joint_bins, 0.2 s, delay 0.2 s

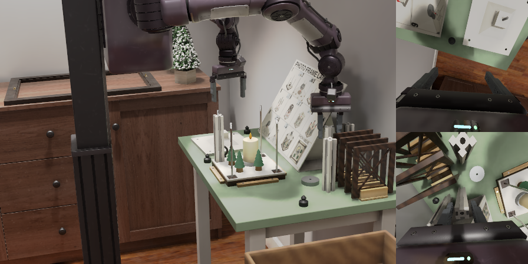R joints 95 17 -126 68 -59 17 73, 579 -143 133, 0 0 -100, -95 31 0, 40. L joints 98 71 -122 105 -66 -4 45, 412 375 135, 0 0 -100, -97 -23 0, 110. Torso joints 813. Base. Camera -124 -1646 682, 19 93 -31, 98 -21 -4

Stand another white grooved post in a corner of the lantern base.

128 128 128 128 128 128 128 1 128 128 128 128 128 128 128 255 128 128 128 128
